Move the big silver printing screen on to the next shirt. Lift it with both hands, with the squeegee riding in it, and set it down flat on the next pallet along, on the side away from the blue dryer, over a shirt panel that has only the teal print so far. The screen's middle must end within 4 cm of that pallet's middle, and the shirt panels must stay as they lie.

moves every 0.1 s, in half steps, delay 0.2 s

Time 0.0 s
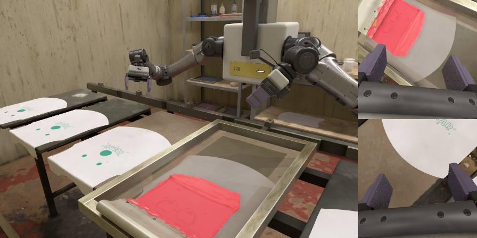C522 R452579550503571430405480476094e475586650 L553562437426567492523535591094e656575449

hold
R500494500 L500494500
R500480500e500482500 L500480500e500482500
R500464500e500464500 L500464500e500464500
R500456500e500456500 L500456500e500456500
R500456500e500458500 L500456500e499458498
R500462500e500460500 L500462500e500460500
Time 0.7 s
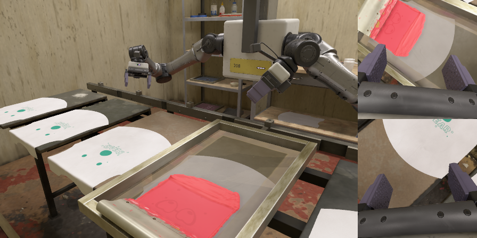C522 R452572550503571430405480476094e475579649 L554555437427567492522535591094e656568448

R500476500e503472500 L500476500e503472503
Le501488502
hold
L500502500
hold
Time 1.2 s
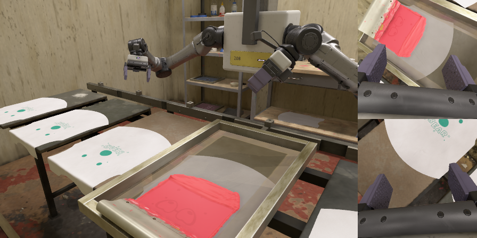C522 R452566550503571430405481476094e475573650 L554550437427567492523535591094e656562449

hold
L499500498
L495508491504494499500
L488520479512484498500e496496498
L483536463516472497500e496490495
L480550444520460496500e493490495
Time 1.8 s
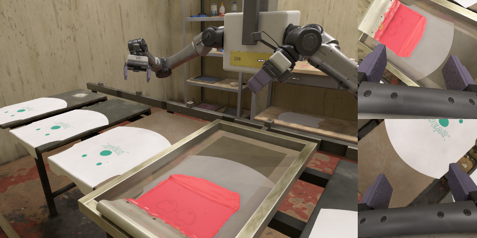C522 R452566550503571430405480476094e475573650 L553551435427568492520532593094e655562449

L480566431526450497500e489488493
L484578423526444497500e489488493
L492586414523438497500e487488493
R500500500 L502588411520436499500e487486493
L513588412516438500500e489486493
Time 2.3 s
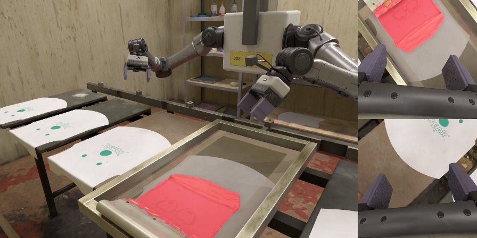C522 R452566550503571430405480476094e475573650 L548569418436574477478511597094e652559447

L524582416510442500500e489486493
L528568423506450501500e491488495
L528554436501458502500e495490497
L525540451500468503500e497492497
L519524469498480501500e499494498
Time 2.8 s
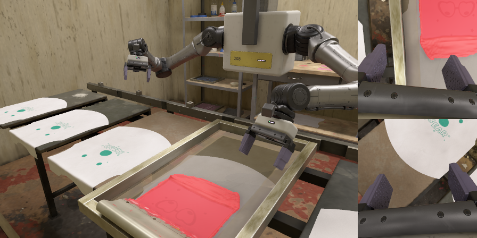C522 R452566550503571430405480476094e475573650 L553590395454577456431501573094e650556445

L510510487e499496498
L502504499500498500500
L500500500
hold
hold
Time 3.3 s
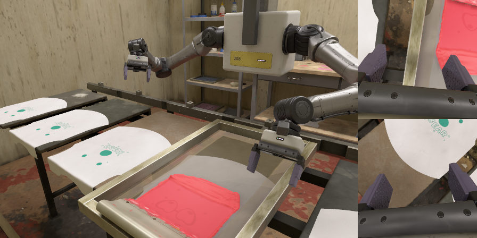C522 R452566550503571430405480476094e475573649 L556595390459577450423500563094e650555445

R499500498
R498504494500502497500
R497512487499506493500
R497520477501510489500
R496528467503514485500
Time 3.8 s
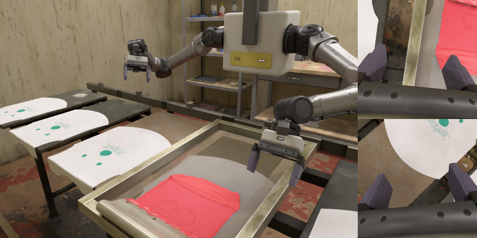C522 R452567549504571430404483478094e475574648 L556595390459577450423500563094e649555445

R496534457502516480500
R498540447502518477500
R504546435504520476500e493522444
R509550423505522475500e492520437
R515550413508524475500e491518425
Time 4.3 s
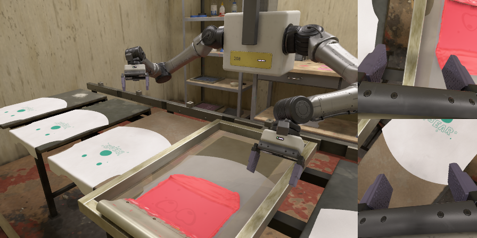C522 R451578536506572431400502493094e474580637 L556595390459577450423500563094e649555445

R523550404511524476500e490514418
R531548398512524477500e491508409
R537544393512522480500e493502405 L500500500
R543542391513522484500e493494400
R547536390515524490500e494486397
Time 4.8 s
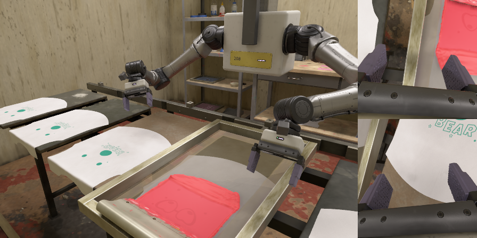C522 R458591509509577437404524517094e471583613 L556595390459577450423500563094e649555445

R550530393515524496500e497478397
R549522398513522503500e501470399
R547516405511522507500e502462403
R542510412509522511500e504456407
R534504421506522513500e508454414
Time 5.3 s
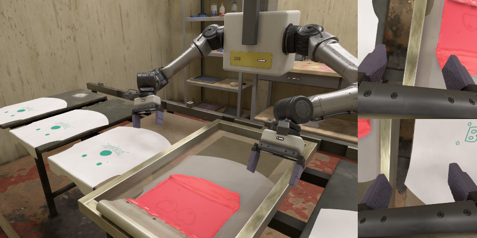C522 R471599480498585447411523540094e471576585 L556595390459577450423500563094e649555445

R527498429503520516500e510452423
R521494440499518518500e510452433
R514488447498516520500e512454442
R509486454495514519500e512456449
R504486461494512518500e512462457
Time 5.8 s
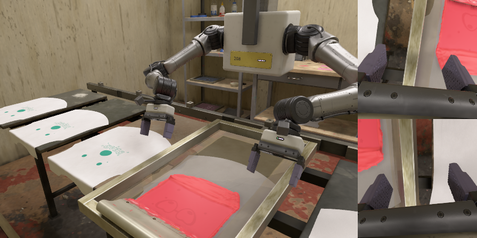C522 R478598461475583451418508556094e474563564 L556595390459577450423500563094e649555445

R502486470496510514500e511468466
R501486479496508511500e508476475
R500488484496504508500e506482482
R498496491498502504500e502490490
hold
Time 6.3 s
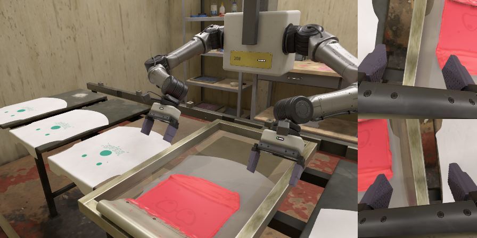C522 R479595453460577450422500563094e476555555 L556595390459577450423500563094e649555445

R501500502
hold
hold
R499516498500500500472 L499516498500500500472
R499534496 L499534496
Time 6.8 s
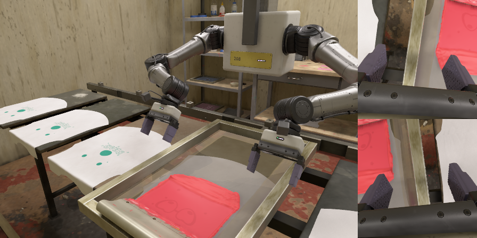C522 R479595453460577450423500563094e476554555 L556595390459577450423500563094e650555445

R499546496501500502500 L499546496
R497550497 L499550496
R497552497 L497552497
R499552498 L497552500
R502546499 L499546498
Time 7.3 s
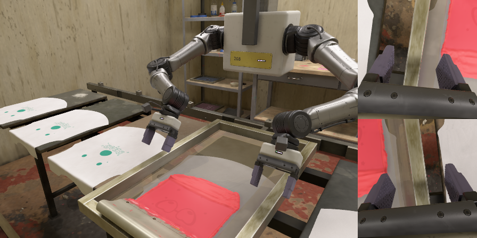C522 R478607452459577451423499563075e479560554 L555607388459577450423500563066e647560446

R502538499 L502538499
R499528498 L500528500
R497520500500502500500 L500520500
R500510500 L500510500
hold
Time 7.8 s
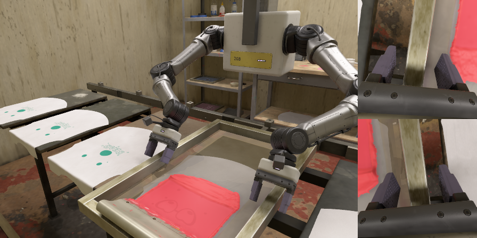C522 R478616452459577451423499564066e482565553 L555616388459577450423500563066e645564448

hold
R500500500500500500460 L500500500500502500460
R500500500500500500460 L500500500500502500460
R500500500500500500460 L500498500500500500460
hold
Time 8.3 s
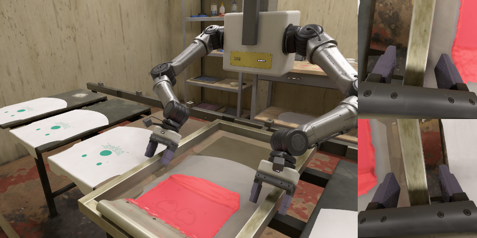C522 R478617452459577451423499564066e482565553 L555617388459577451423500564066e645564448

R500498500500500500460
R500500500500500500460 L500500500500500500460
R500500500500500500460 L500500500500500500460
R500500500500500500463 L500500500500500500460
L498500501
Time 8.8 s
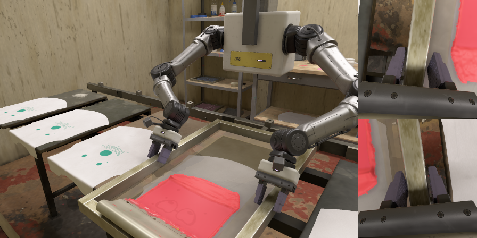C522 R478617451459577451423499564031e482565553 L555617388459577450423500564031e645564448

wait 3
R500496500 L497498503
R500492500 L497492503
R500484500 L497486503
R500474500 L497476500
R499462496 L496462495
R497452490 L495448491
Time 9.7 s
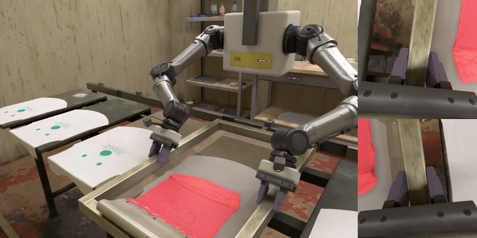C522 R478616452459577451423499564031e482564553 L556616389459577451423500564031e646564448

R498440491 L495438494
R499438496 L497440500
R499450496 L497452500e508478494
R499462496 L497464497e502482493
R501474494 L496474495e502490496
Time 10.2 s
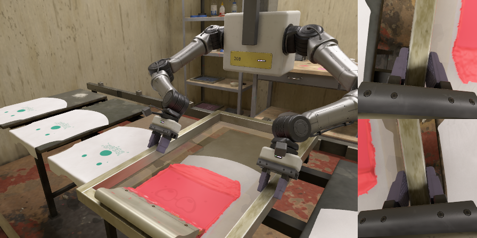C522 R478605452459577451423500564031e479559554 L556605389460577451423500564031e647559446

Le502498499
R499490496
R499490496498500501500
R497490497 L497492500
R491490502 L489490506
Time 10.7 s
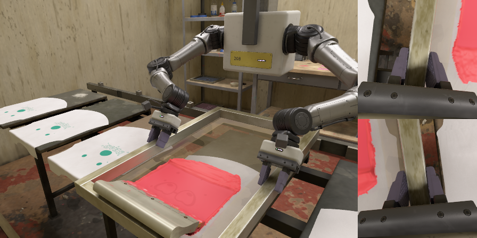C522 R478602452459577451423500564031e479558554 L556602389459577451423500564031e648558446

R483490511 L482490512
R475490520 L472490520
R470488524 L468488524
R467488526e474488529 L465488526
R463488527 L460488530
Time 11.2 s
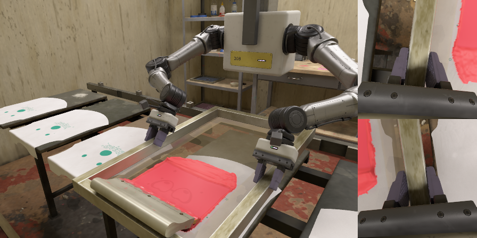C522 R474602456459577451423500564031e475558559 L551602393459577451423500564031e645559446

R458486534 L454488535
R453486541 L450488540
R450488543 L447488543e462502500
R448488544 L444488545e457502501
R447488546 L443488547e456504502
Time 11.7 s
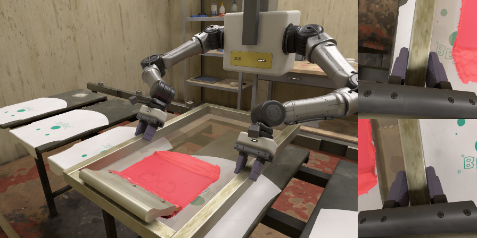C522 R463601466459577451423500564031e467556570 L540601403459577451423500564031e637561446

R445488547 L443490547e455508505
R445488547 L443488547e452508508
R445488547 L443488547e451506509
R445490547 L443490547e449506510
R445492547 L443492547e448506512
